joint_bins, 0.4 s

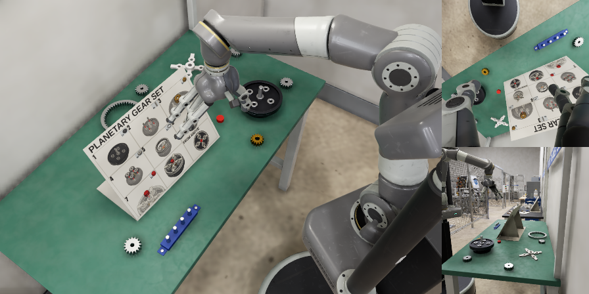R joints -12 11 24 99 -29 84 -77, 472 271 328, 0 0 -100, 0 100 0, 143, tips 0 -85 177, 30 125 157, 0 81 179, -30 125 157. Torso joints 796. Base. Camera -195 558 1199, 53 -23 -82, -41 -91 -1

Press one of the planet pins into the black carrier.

119 133 130 138 131 110 157 190 128 135 128 128 128 128 128 116 128 128 128 128 128 128 128 128
